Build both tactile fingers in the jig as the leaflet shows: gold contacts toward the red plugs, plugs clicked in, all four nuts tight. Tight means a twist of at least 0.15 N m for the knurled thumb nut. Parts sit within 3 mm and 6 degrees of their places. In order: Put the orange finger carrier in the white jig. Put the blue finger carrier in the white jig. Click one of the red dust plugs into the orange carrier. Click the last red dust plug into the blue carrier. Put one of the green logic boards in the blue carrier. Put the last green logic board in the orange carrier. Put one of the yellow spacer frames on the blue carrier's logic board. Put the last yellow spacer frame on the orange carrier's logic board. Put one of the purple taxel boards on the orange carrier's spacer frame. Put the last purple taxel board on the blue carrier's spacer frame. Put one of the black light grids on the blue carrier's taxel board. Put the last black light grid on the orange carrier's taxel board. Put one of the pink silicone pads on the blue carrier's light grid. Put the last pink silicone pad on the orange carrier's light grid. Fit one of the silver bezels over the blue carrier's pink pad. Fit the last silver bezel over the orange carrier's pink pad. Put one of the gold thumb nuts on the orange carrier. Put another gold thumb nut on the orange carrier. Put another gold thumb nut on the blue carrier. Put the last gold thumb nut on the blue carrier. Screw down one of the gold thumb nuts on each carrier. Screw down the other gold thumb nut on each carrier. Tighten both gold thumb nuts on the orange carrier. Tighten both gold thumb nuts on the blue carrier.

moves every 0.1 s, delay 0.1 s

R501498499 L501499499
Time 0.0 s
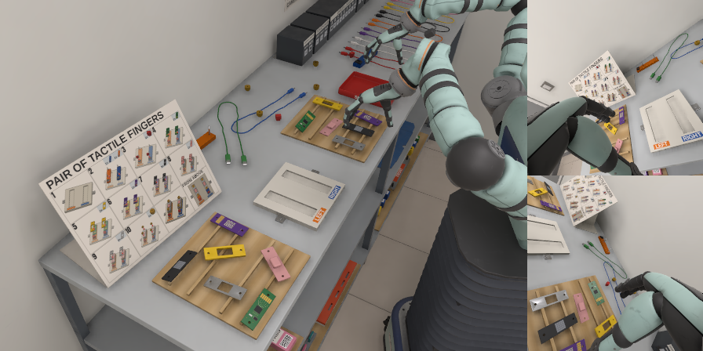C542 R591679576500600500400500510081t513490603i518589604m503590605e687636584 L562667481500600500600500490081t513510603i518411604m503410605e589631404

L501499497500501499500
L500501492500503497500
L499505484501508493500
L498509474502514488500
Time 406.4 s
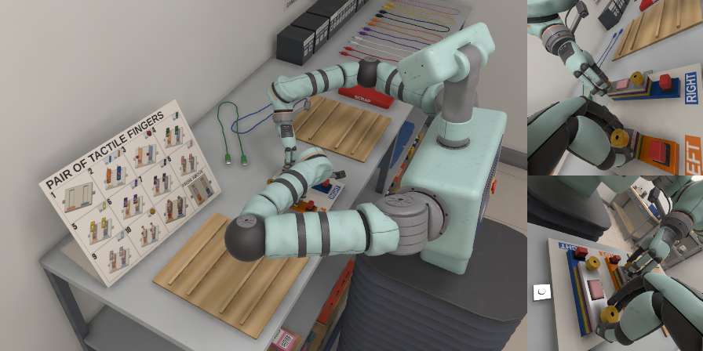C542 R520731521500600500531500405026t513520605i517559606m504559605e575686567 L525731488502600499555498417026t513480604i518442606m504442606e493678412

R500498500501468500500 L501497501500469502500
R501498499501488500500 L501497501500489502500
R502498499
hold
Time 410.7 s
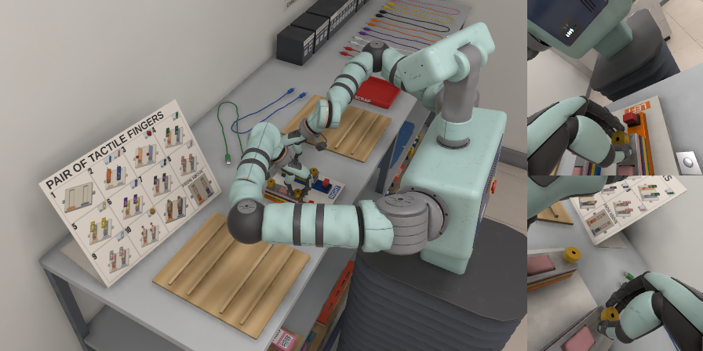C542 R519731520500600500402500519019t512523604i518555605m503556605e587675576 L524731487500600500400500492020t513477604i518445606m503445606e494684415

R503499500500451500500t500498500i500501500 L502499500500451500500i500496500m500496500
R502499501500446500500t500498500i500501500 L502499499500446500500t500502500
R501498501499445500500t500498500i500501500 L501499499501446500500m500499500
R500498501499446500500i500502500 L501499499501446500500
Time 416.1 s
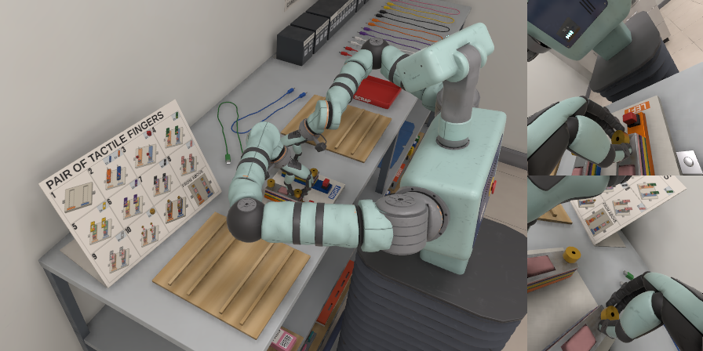C542 R519731520500600500403500523018t513524605i518554605m504554606e585672575 L524731487500600500400500497017t513475604i518447605m503446605e494683418

R501498499500475500500t500498500i500502500m500502500 L501498499500474501500t500502500i500498500m500498500
R502498499500456500500t500498500i500503500m500503500 L501499499500456501500t500502500i500498500m500498500e499496466
R503499500500448500500t500497500i500504500m500504500 L502499499500449500500t500503500i500497500m500497500
R501499501499448500500i500502500 L502498499501448500500t500502500i500497500
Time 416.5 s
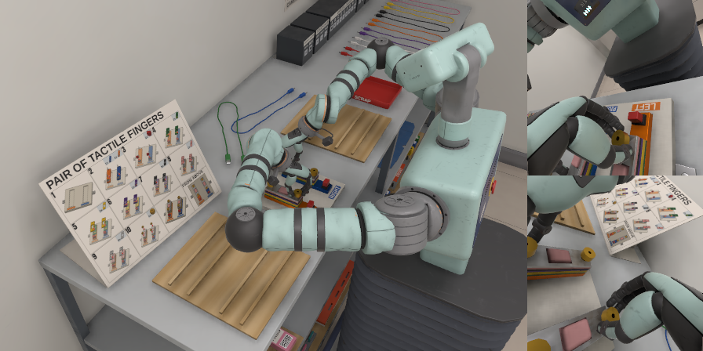C542 R520731520501600501403501477022t513522605i518557605m503557606e592674580 L524731487499600499412499452021t513477604i519444605m503444605e493681406

R500498502499449500500i500501500 L501498500501448500500m500498500
R500498501499449501500 L501499500501449500500t500501500
R500498500499448500500m500500499 L502499500501449500500i499499500
R500498500499448500500 L503498500501448500500t499501500
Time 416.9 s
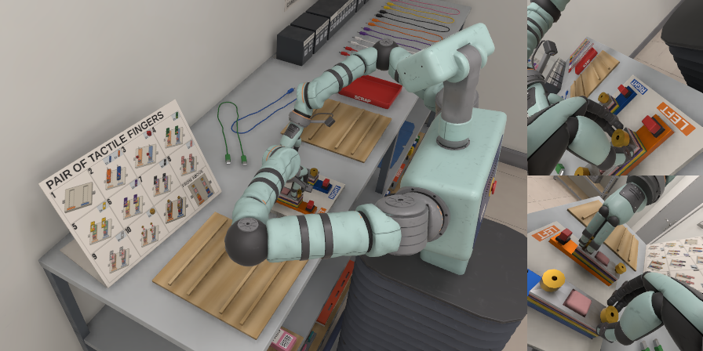C542 R520731521500600501447501415026t512520605i518558605m504559606e590679578 L525731487499600498472498404025t513479604i519441605m503441605e494675398

R501498499499447500500 L502498500501447500500
R501498500499446499500 L501498501501446501500
R500498500500446499500 L500498502501446501500
R500499499501446500500 L501498502500446501500
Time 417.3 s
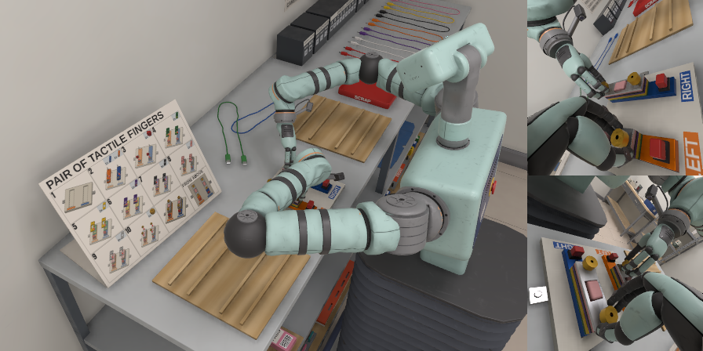C542 R519731521500600499525499403026t512520605i518558605m504559605e576684568 L525731488501600499550499413026t513479604i518441605m503441605e493675410

R501498499501461500500 L501497501500462502500
R502498500501484500500 L501497500500484503500
hold
hold
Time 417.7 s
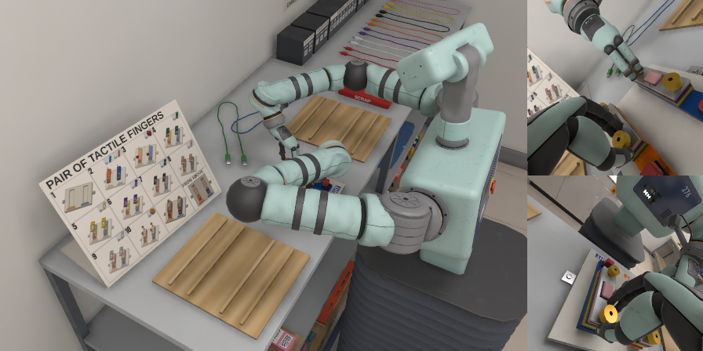C542 R519731521500600499565500424026t512520605i518558605m504559605e570683562 L525731488500600500582500443026t513480604i518441605m503441605e494671422

Rt500502500i500499500 L501499500500501500500i500501500m500502500
R501499499500502499500t500506500i500495500m500496500 L501499500500502500500t500496500i500505500m500505500
R501499499500503499500 L501499500500503500500m500505500
R502498500500507500500t500505500i500495500m500496500 L501499499500508500500i500505500m500505500
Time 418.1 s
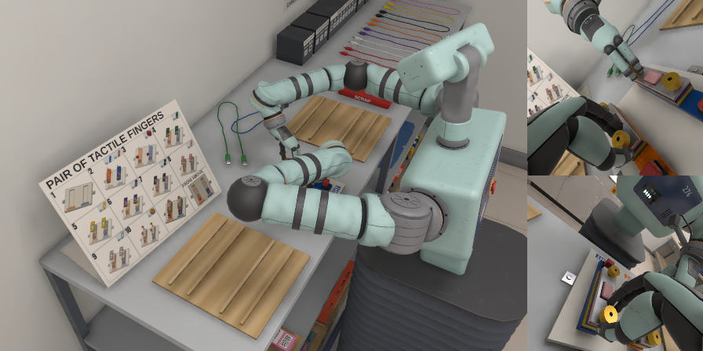C542 R519731521501600500563499422021t513523605i518556605m504557605e570683562 L525731488500600500581500442022t513478604i518443605m503444605e494671421

R502498500501526500500t500501499i500499500e515500516 L501499498500526500500t500499500i500503500
R502499499501545500500t501506498i499497499m500500499 L501499498500544500500t500498499i500502499m500501499
R502499498500553501500t502510497i499495498m500499499 L501498498500553500500t500493499i500504499m500501499
R502498499499554501500t503511497i499495498 L501498498500555499500t500492498i500505498m500502499
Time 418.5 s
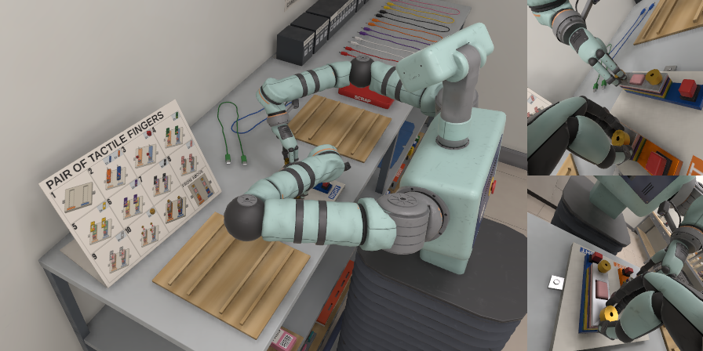C542 R520731521501600501521501402018t511524604i518554605m504555604e580683572 L525731488500600499546499411018t513477604i518445605m503447605e493676404

R502498499499553501500 L502498499500554499500t500492498i500507498m500503499
R502498498499553501500i500495499 L501498499501552499500i500508498
R502498498500552501500 L500498499502551499500
R502498498500551501500t503509498 L500498499502552499500
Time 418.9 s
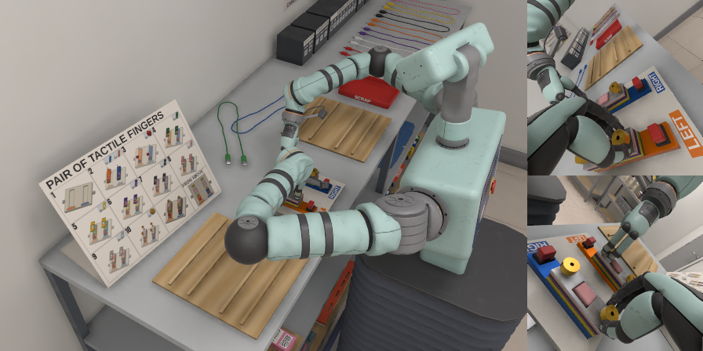C542 R520731521501600501443502418016t511525604i518554605m504554604e592676580 L525731488500600498468498405016t512475604i518446605m503447605e494675398

R502498497499551501500i500494498 L500498499501552499500
R501498496499552501500 L500498499500552500500
R500498497499553501500 L501498500500553500500
R499498497500553501500 L501498500500553500500
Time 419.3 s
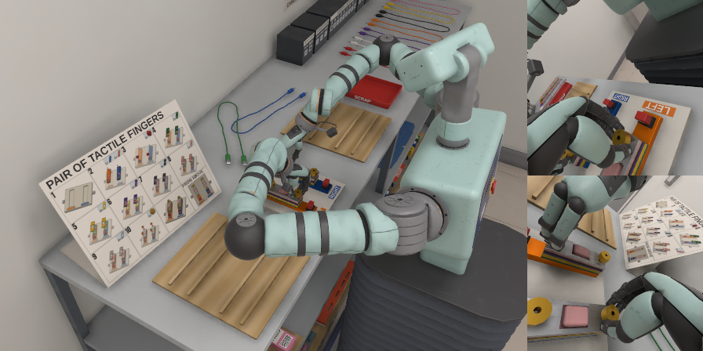C542 R520731520501600500402501481016t511526604i518555605m503555604e590671578 L524731488500600500410500456016t513475604i518446605m503448605e493681410

R499497498501538501500 L501498499500538500500
R500497498501516502500 L501498499500517501500
R501498498501504501500 Lt500495499i499506499
R501498499t504506499i499495499 Li499505499m500501500
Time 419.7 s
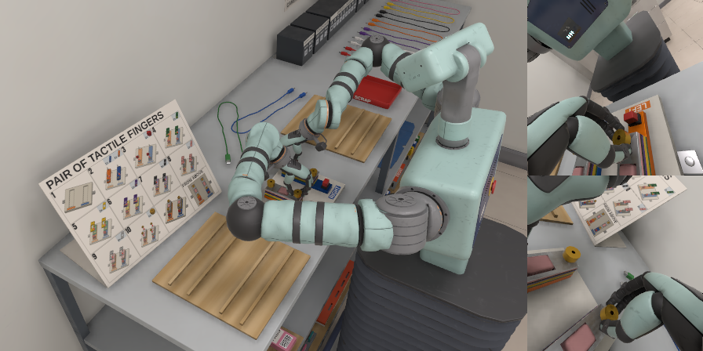C542 R519731520500600500403500525016t511526604i518555605m503555604e584670574 L524731488501600500400501499016t513475604i518446605m503448605e494682419

Rt504505499
Li500505498
L500498499
Rt503505499 L499498498
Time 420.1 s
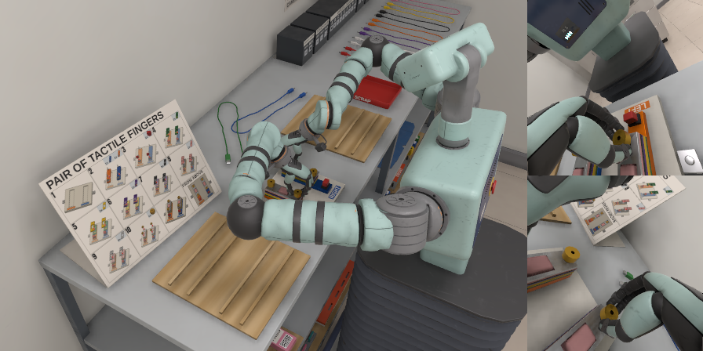C542 R519731520500600500403500525017t513526604i518555605m503555604e584670574 L524731488500600500400500499016t513476604i518446606m503448605e494682419

hold
hold
R501499499500499500500i500495499 L501498498499499500500t500496499
R501499499500498500500t501502500i500498500 L501498498499498500500t500498500i500502500m500501500
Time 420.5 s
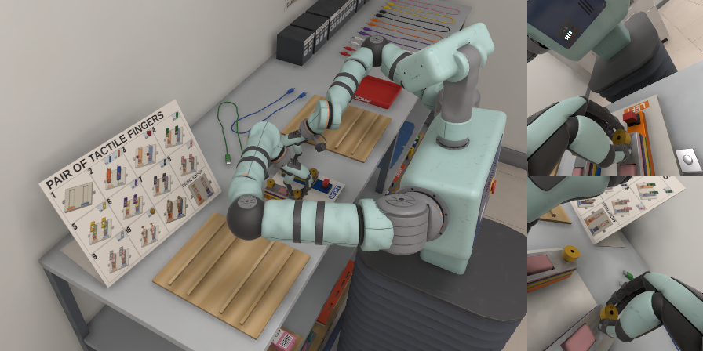C542 R519731520500600500403500525017t513525604i518555605m503554604e584670574 L524731488500600500400500499016t513475604i518446605m503448605e493682419

R501498499500497500500t500499500i500501500m500501500 L501498499500497500500t501500500i500499500m500499500
R501499499500493500500i500501500 L501498499500492500500t500501500
R501499499500475500500t500498500i500502500m500502500e515503510 L501499498500474500500t500502500i500498500m500498500
R502499499500456499500t500498500i500503500m500503500 L501499498500456501500t500502500i500497500m500498500
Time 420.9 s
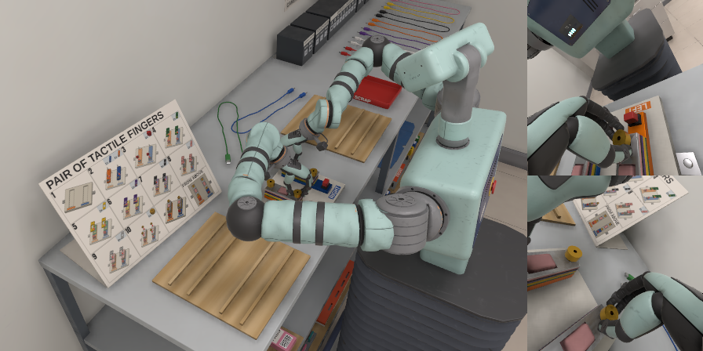C542 R519731520501600500401501514020t512524605i518556606m503556604e587670576 L524731488500600499401500487019t513477604i518444605m503447605e493681414

R502498500500449500500t500498500m500503500 L501498499500450501500t500503500i500497500m500497500
R501498501499449500500t500497500 L501498499501450500500t500501500
R500498502499450500500m500500501 L501499499501449500500t500501500m500499499
R499498501499450500500m500500501 L501499500501449500500m500499500
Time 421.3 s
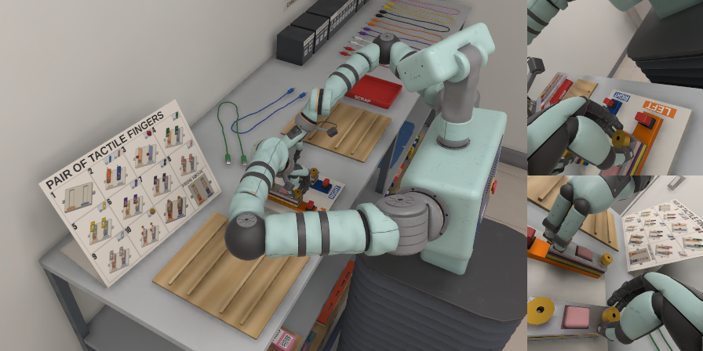C542 R520731520501600501418502442025t512521605i518559606m503559604e593672580 L524731487499600498436498423024t513479604i518441605m503443605e494676400

R500498500499448500500 L502499500501449500500t500501500m500498500
R501498500498448500500 L503499500501449500500
R501498500499448500500 L502498501501447501500
R501499500500446500500 L501498501501446501500
